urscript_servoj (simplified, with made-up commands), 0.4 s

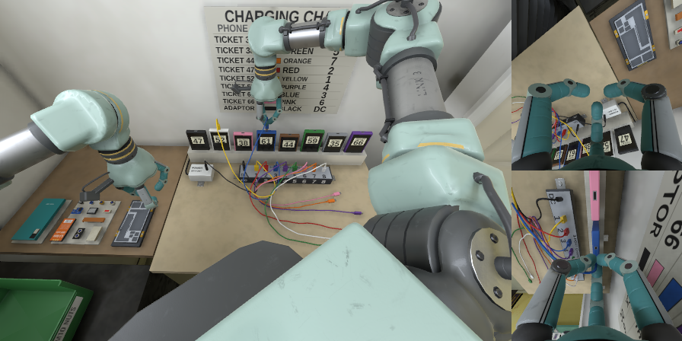R joints 114 48 -124 84 135 -96 124, 537 -379 193, -4 -6 -100, 42 -91 4, 0, tips 0 -9 146, 6 4 147, -7 4 146. L joints 86 18 -82 102 129 -120 0, 464 26 169, 0 0 -100, 56 83 0, 24, tips 0 20 132, 17 -10 133, -18 -10 133. Torso joints 487. Base. Head -33 50. Camera 92 -44 598, 54 -35 -77, -54 -84 0
right: servoj([1.9946, 0.8341, -2.1623, 1.4606, 2.3610, -1.6841, 2.1611])
right: rq_move(255)
right: set_thumb([0.000, -0.009, 0.146])
right: set_index([0.006, 0.004, 0.147])
right: set_middle([-0.007, 0.004, 0.146])
left: servoj([1.5097, 0.3091, -1.4354, 1.7725, 2.2441, -2.0865, -0.0026])
left: rq_move(212)
left: set_thumb([0.000, 0.020, 0.132])
left: set_index([0.017, -0.010, 0.133])
left: set_middle([-0.018, -0.010, 0.133])
set_torso([0.487])
set_base([0.000, 0.000, 0.0000])
set_head([-0.5748, 0.8727])

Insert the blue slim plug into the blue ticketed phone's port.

right: servoj([1.9724, 0.8357, -2.1592, 1.4637, 2.3374, -1.6603, 2.1571])
right: set_thumb([0.000, 0.001, 0.141])
right: set_index([-0.006, -0.003, 0.139])
right: set_middle([0.004, -0.003, 0.140])
left: servoj([1.5095, 0.3084, -1.4354, 1.7707, 2.2441, -2.0867, -0.0035])
left: rq_move(213)
left: set_index([0.018, -0.010, 0.133])
left: set_middle([-0.018, -0.009, 0.133])
set_base([0.000, 0.000, 0.0002])
set_head([-0.5738, 0.8727])
